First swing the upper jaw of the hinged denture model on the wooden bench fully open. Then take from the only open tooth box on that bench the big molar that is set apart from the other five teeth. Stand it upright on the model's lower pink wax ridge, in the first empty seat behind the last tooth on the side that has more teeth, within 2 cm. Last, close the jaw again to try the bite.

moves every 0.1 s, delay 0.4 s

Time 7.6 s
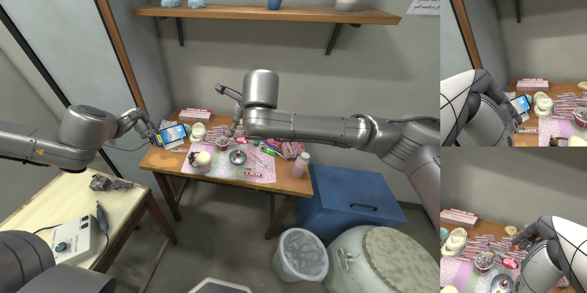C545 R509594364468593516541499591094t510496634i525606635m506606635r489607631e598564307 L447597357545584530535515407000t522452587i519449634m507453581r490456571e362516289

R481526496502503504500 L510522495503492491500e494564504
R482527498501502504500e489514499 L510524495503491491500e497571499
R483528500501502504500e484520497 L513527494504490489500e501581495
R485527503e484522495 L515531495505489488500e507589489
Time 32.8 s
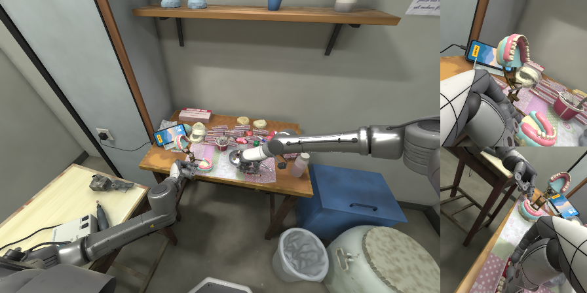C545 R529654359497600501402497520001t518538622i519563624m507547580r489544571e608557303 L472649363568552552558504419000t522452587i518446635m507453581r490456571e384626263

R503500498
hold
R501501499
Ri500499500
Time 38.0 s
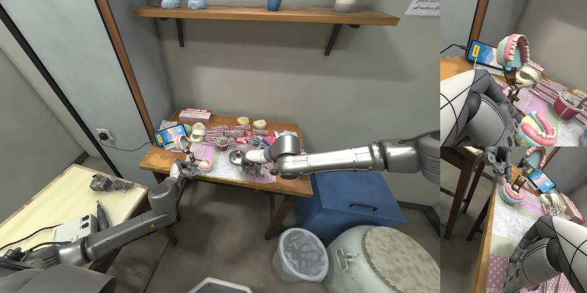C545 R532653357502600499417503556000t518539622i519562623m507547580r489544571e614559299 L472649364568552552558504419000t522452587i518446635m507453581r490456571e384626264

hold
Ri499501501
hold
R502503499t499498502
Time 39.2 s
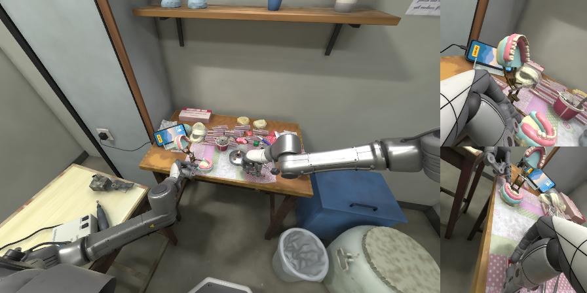C545 R533653357501600499417501556001t518538623i518564625m507547580r489544571e615559298 L472649364568552552558504419000t522452587i518446635m507453581r490456571e384626264

hold
hold
hold
Ri500500501
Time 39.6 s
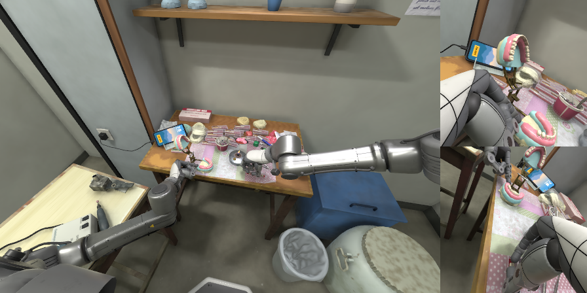C545 R533653357501600499417501556000t518538622i519563623m507547580r489544571e615559298 L472649364568552552558505419000t522452587i518446635m507453581r490456571e384626264

hold
Rt500499502
hold
hold
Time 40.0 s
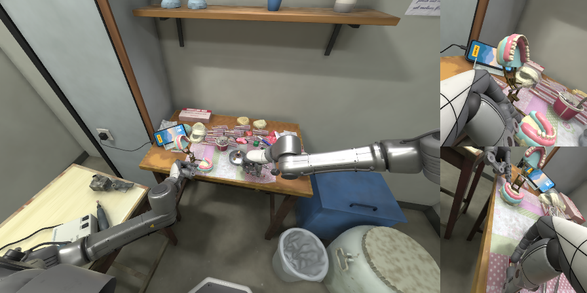C545 R533653357501600499417501556001t518538622i519563623m507547580r489544571e615560298 L472649364568552552558504419000t522452587i518446635m507453581r490456571e384626264

hold
hold
hold
hold
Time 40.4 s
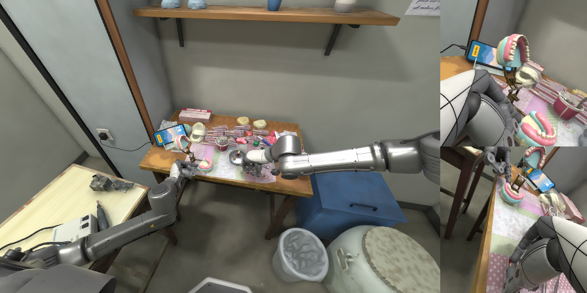C545 R533653357501600499417501556000t518538622i519563624m507547580r489544571e615560298 L472649364568552552558505419000t522452587i518446635m507453581r490456571e384626264

Rt500498502
hold
hold
hold
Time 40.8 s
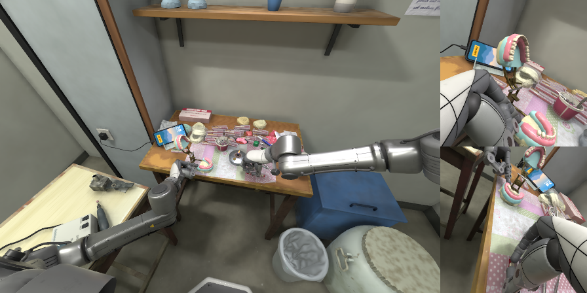C545 R533653357501600499417501556000t518538622i519563624m507547580r489544571e615559298 L472649364568552552558505419000t522452587i518446635m507453581r490456571e384626264

Li498496501
hold
Li499497500
Li499498500
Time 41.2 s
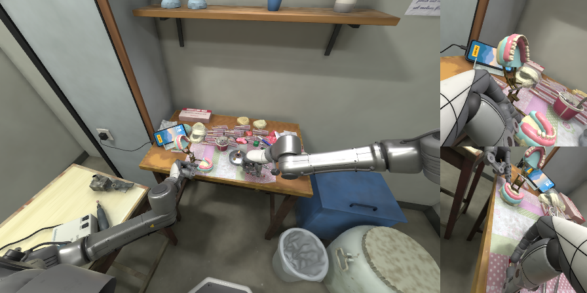C545 R533653357501600499417501556000t518538622i519563624m507547580r489544571e615559298 L472649364568552552558505419000t522452587i518446635m507453581r490456571e384626264

Rt499498503i499500500
hold
Li498496501
Li498495501
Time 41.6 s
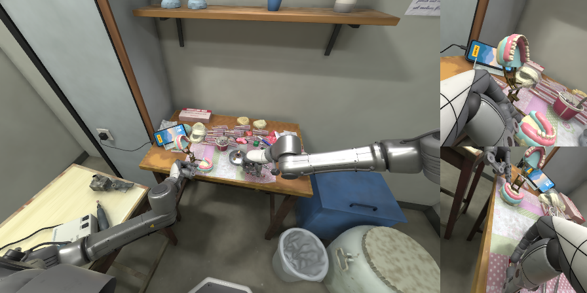C545 R533653357501600499417501556000t518538622i519563624m507547580r489544571e615559298 L472649364568552552558505419000t522452587i518446635m507453581r490456571e384626264

Ri500499500
Li499496500
R500506499i500500499
Li498495501
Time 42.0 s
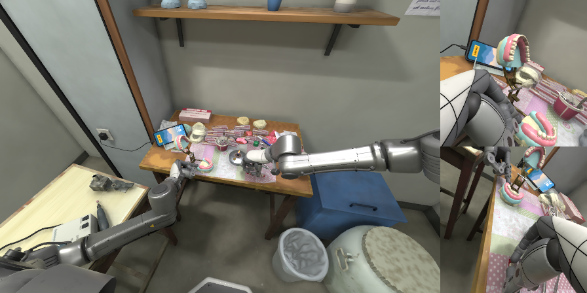C545 R533653357501600499417501556000t518539623i519563624m507547580r489544571e615559298 L472649364568552552558504419000t522452587i518446635m507453581r490456571e384626264

hold
Rt499498502i500500501
hold
hold
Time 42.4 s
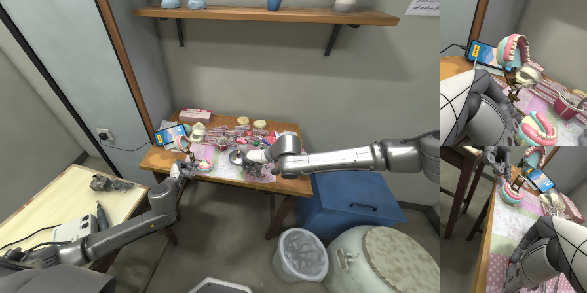C545 R533653357501600499417501556000t518539623i519563623m507547580r489544571e615559299 L472649364568552552558504419000t522452587i518447635m507453581r490456571e384626264

R501505499501500501500 Li498494501
R501505499501500502500
R501505499502500503500
R501504499
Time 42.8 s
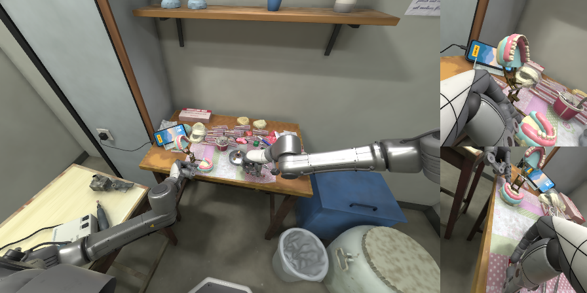C545 R533653357501600499417501556000t518539622i519563624m507547580r489544571e615559299 L472649364568552552558504419000t522452587i518447635m507453581r490456571e384626264

R501504499501500501500
Li498494501
hold
hold
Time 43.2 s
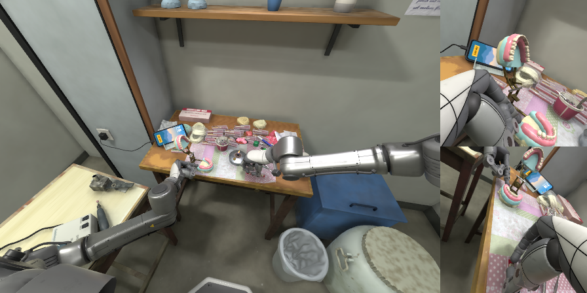C545 R533653357498600502417498556000t518539623i519563624m507547580r489544571e616562297 L472649364568552552558504419000t522452587i518446635m507453581r490456571e384626264

R500505499499500499500t499497501
R500506499498500497500
hold
Li498493501
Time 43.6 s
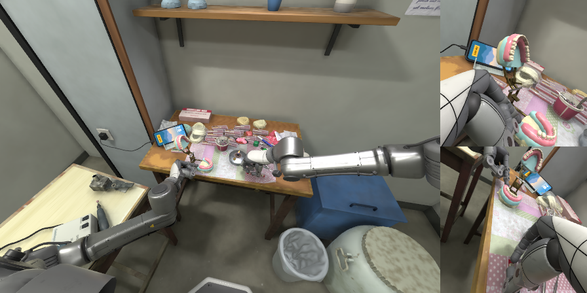C545 R533653357498600502417497556000t518539623i519563624m507547580r489544571e617562296 L472649364568552552558504419000t522452587i518446635m507453581r490456571e384626264

hold
hold
R501505499
hold
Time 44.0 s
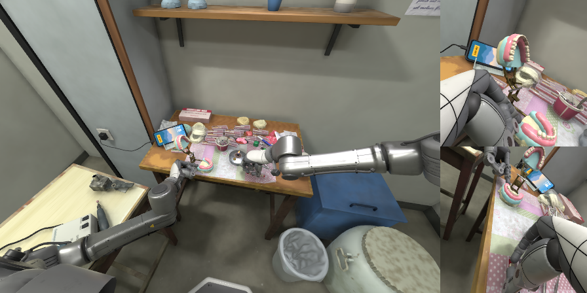C545 R533653357500600500417500556001t518538622i519563624m507547580r489544571e615560298 L472649364568552552558504419000t522452587i518446635m507453581r490456571e384626264

hold
Rt499498503
Ri499500500
hold
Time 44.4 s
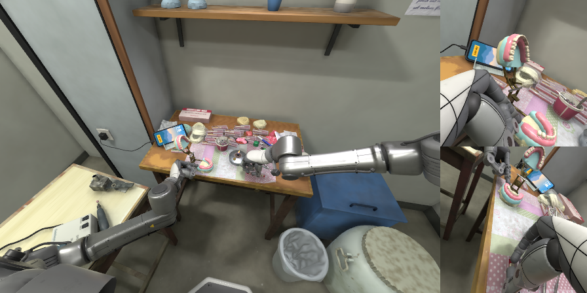C545 R533653357500600500417500556000t518538622i519563624m507547580r489544571e615560298 L472649364568552552558504419000t522452587i518446635m507453581r490456571e384626264

hold
hold
Ri500500499
hold
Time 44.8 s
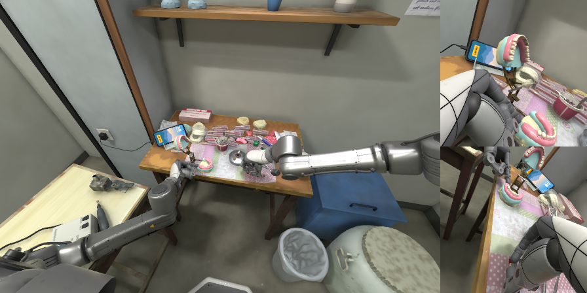C545 R533653357500600500417500556000t518539622i519563624m507547580r489544571e615560298 L472649364568552552558504419000t522452587i518446635m507453581r490456571e384626264

hold
Ri500500501
hold
Rt499496503
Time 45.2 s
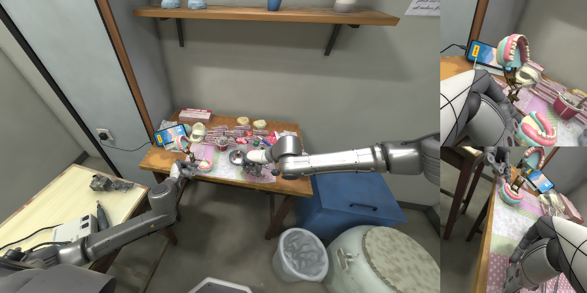C545 R533653357500600500417500556000t518539622i519563623m507547580r489544571e615560298 L472649364568552552558504419000t522452587i518446635m507453581r490456571e384626264

hold
hold
hold
hold
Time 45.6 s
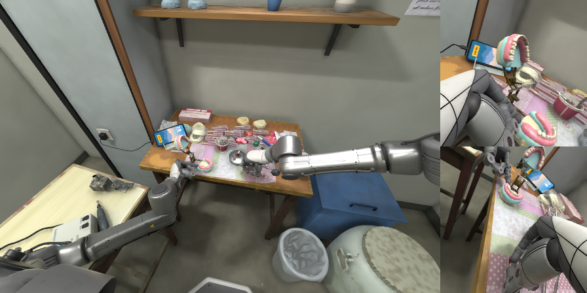C545 R533653357500600500417500556000t518539622i519563624m507547580r489544571e615560298 L472649364568552552558504419000t522452587i518446635m507453581r490456571e384626264

hold
hold
hold
hold
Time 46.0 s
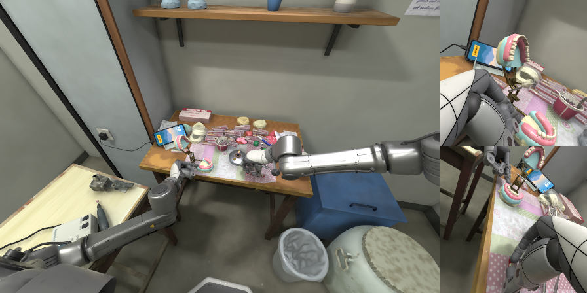C545 R533653357500600500417500556000t518539622i519563624m507547580r489544571e615560298 L472649364568552552558504419000t522452587i518446635m507453581r490456571e384626264

hold
hold
Li498493501
hold
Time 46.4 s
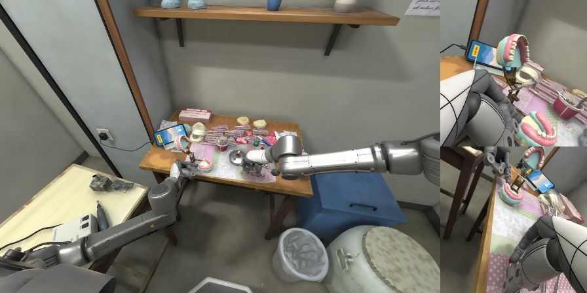C545 R533653357500600500417500556000t518539622i519563624m507547580r489544571e615560298 L472649364568552552558504419000t522452587i518446635m507453581r490456571e384626264

hold
hold
hold
hold
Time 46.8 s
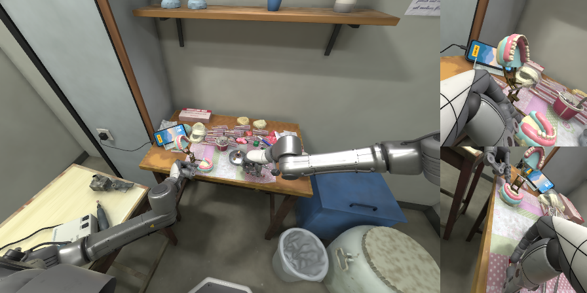C545 R533653357500600500417500556000t518539622i519563624m507547580r489544571e615560298 L472649364568552552558504419000t522452587i518446635m507453581r490456571e384626264

hold
hold
hold
Rt499496503
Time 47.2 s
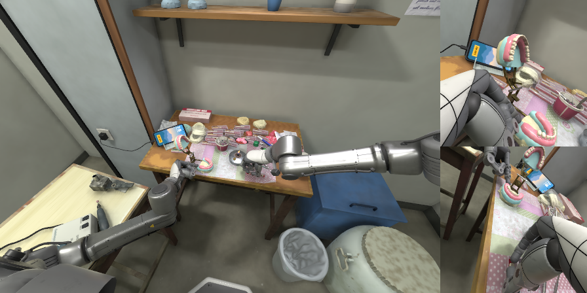C545 R533653357500600500417500556000t518539622i519563624m507547580r489544571e615560298 L472649364568552552558504419000t522452587i518446635m507453581r490456571e384626264

hold
hold
hold
hold
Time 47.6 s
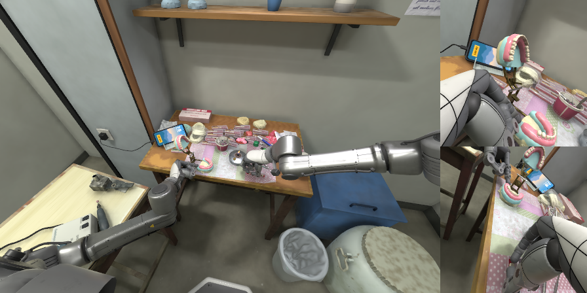C545 R533653357500600500417500556000t518539622i519563624m507547580r489544571e615560298 L472649364568552552558504419000t522452587i518446635m507453581r490456571e384626264

hold
Rt499495502
hold
hold
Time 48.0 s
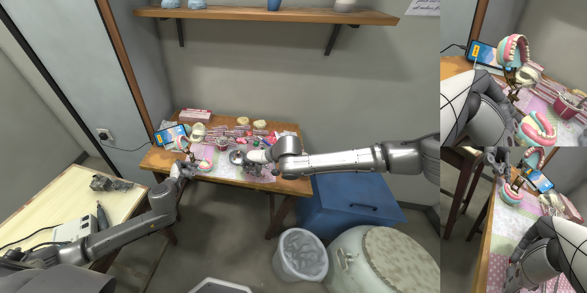C545 R533653357500600500417500556000t518539622i519563624m507547580r489544571e615560298 L472649364568552552558504419000t522452587i518446635m507453581r490456571e384626264

hold
hold
hold
Rt499497503
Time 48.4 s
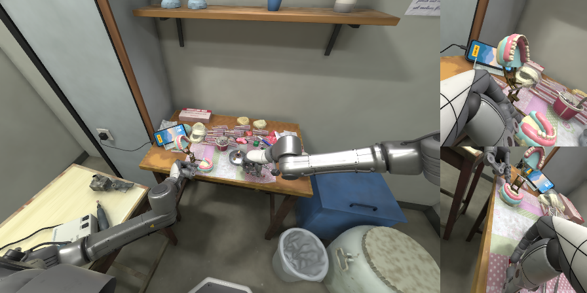C545 R533653357500600500417500556001t518538622i519563624m507547580r489544571e615560298 L472649364568552552558504419000t522452587i518446635m507453581r490456571e384626264

hold
Ri499501500
hold
hold
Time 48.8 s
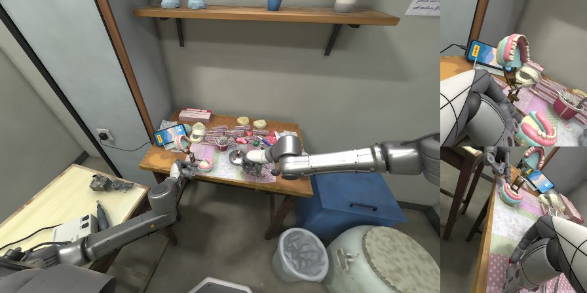C545 R533653357500600500417500556001t518538622i519563624m507547580r489544571e615560298 L472649364568552552558504419000t522452587i518446635m507453581r490456571e384626264

hold
Rt499496502
hold
hold
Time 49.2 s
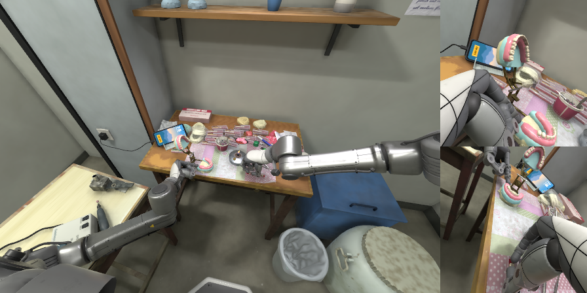C545 R533653357500600500417500556000t518539622i519563624m507547580r489544571e615560298 L472649364568552552558504419000t522452587i518446635m507453581r490456571e384626264

hold
R501504499499500499500
R501503499
R500502499t499497502
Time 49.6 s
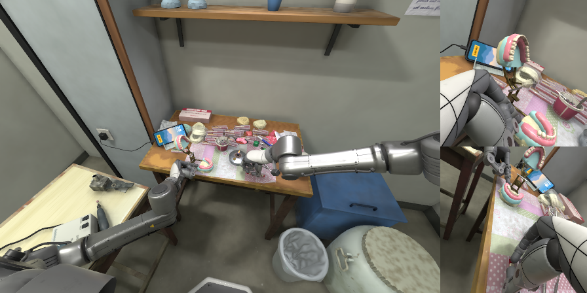C545 R533653357500600500417500556001t518538622i519563624m507547580r489544571e615560298 L472649364568552552558504419000t522452587i518446635m507453581r490456571e384626264

hold
hold
R501502499i500499500
hold
